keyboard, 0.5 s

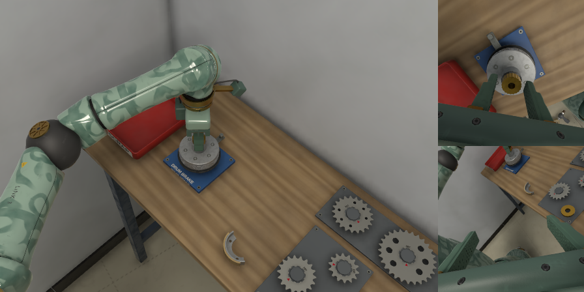R 99 592 55, -35 62 71, 93 29 21, 110. L -23 750 556, 1 100 -1, 5 -1 -100, 43. Camera 1673, 2 82 58, 100 -3 0

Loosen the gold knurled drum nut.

L> r1 e23
